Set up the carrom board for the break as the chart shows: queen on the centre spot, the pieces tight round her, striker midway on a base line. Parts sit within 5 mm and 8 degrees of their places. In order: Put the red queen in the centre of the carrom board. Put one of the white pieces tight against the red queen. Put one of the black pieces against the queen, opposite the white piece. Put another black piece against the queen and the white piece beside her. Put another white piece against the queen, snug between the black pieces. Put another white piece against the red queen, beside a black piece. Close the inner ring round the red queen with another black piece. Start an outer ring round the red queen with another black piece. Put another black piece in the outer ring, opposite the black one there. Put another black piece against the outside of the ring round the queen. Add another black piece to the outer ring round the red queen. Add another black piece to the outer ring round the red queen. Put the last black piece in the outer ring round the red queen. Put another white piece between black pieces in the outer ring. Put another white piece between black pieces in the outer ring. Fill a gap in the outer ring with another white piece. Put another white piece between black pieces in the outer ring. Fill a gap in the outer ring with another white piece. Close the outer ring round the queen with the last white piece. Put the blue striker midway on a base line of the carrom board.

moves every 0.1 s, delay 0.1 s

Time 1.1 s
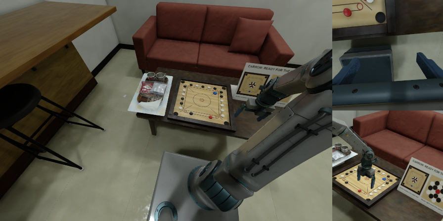C555 R613643336500600501597500476110e571528284

hold
B505500500
B517500500
B534500500
B548500500
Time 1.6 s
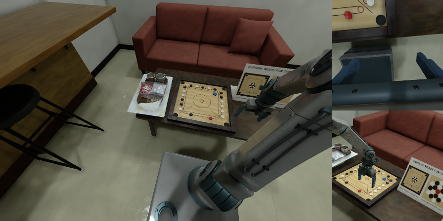C555 R613643336500600501597500476110e571528284

B555500499
B555500499
B549500499
B537500500
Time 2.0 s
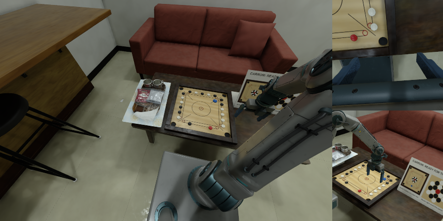C555 R613643336500600500597500476110e571528283

B521500500
hold
hold
hold
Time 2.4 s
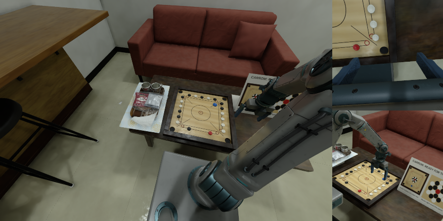C555 R613643336500600500597500476110e571528284

hold
R498503500500500500460
R488515500500500500460
R476530500499500500460
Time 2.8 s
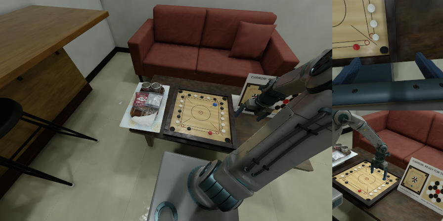C555 R611645336500600501597500476074e571528285

R469538500499500500464
R468539500500500500500
R469539499
R468539499
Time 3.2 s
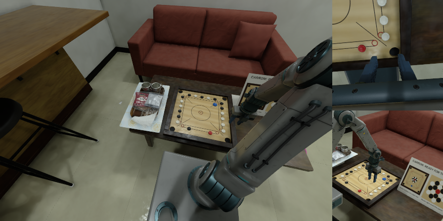C555 R599661336500600500597500476038e572532292

R468538500
R468538500
R469538499
R470538499
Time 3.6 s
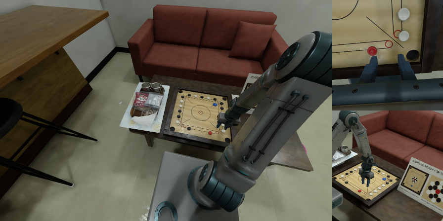C555 R586677336500600500597500476038e572538305

R475532500
R481524500
R489512500
hold
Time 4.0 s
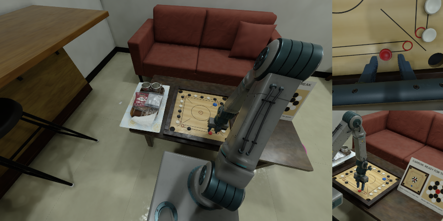C555 R577688336500600500597500476038e569544315

hold
hold
R500510500
R501518500
R501516500
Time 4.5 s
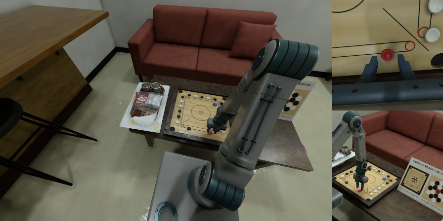C555 R577690337500600500597500476038e570547318

R500507500
hold
hold
hold
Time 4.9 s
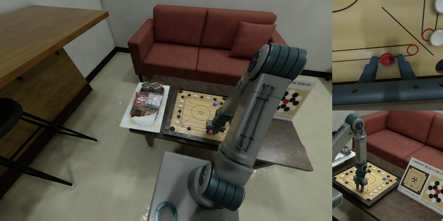C555 R577693337500600500597500476038e571549319

R500500500500500500486
hold
hold
R500500500500500500496
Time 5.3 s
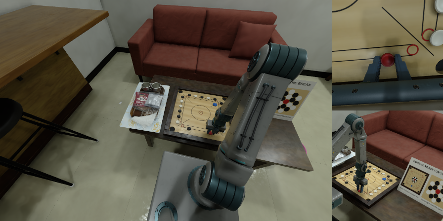C555 R577693337500600500597500476027e571549319

R500500500500500500495
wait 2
R498488512
R495478525
R493481537
R492492543
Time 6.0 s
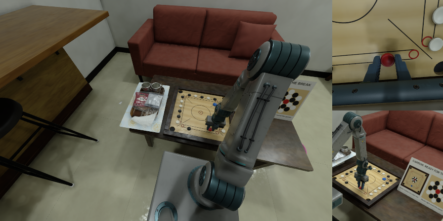C555 R576687345500600500597500476027e567546318

R491499546
R490500546
R491502546
R491503546
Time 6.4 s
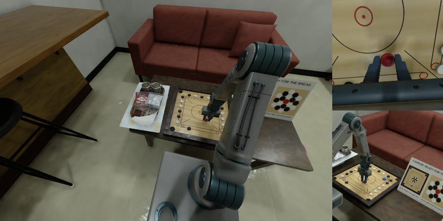C555 R572687364500600500597500476027e563551324

R491505546
R491505544
R495504528
R498501511
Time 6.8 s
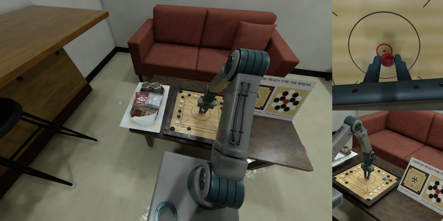C555 R569689381500600499597500476027e560559331

hold
hold
R500507499
R499513499
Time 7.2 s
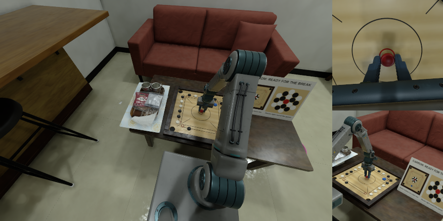C555 R569690381500600500597500476027e560559332

R499512499
R499506499
R500502500
R500501500500500500511
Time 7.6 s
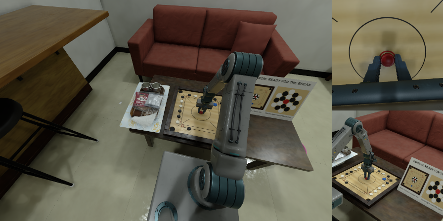C555 R569693381500600500597500476027e560561333

hold
hold
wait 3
R502488499
R506478497500499500500
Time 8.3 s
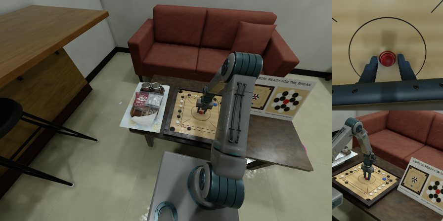C555 R569693381500600500597500476038e560560332

R521480491500494500500
R536492485500489500500
R546499482500486500500
R546500482500485500500
